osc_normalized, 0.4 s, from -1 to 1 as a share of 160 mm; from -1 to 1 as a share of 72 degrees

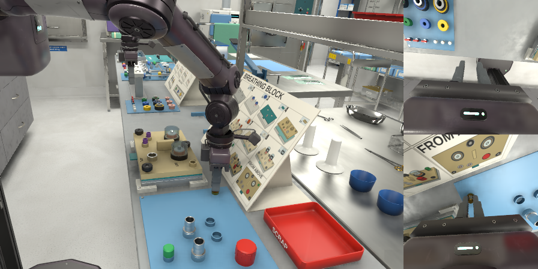R 542 -209 882, 0 0 -100, -26 -97 0, 10. L 368 388 1021, 0 0 -100, 0 -100 0, 27. Base. Camera 297 -837 1321, 27 87 -40, 96 -28 6

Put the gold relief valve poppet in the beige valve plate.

[-0.021, 0.023, 0.318, 0.001, 0.000, 0.018, 1.00, 0.000, 0.000, 0.000, 0.000, 0.000, 0.000, 0.51, 0.000, 0.000, 0.000]
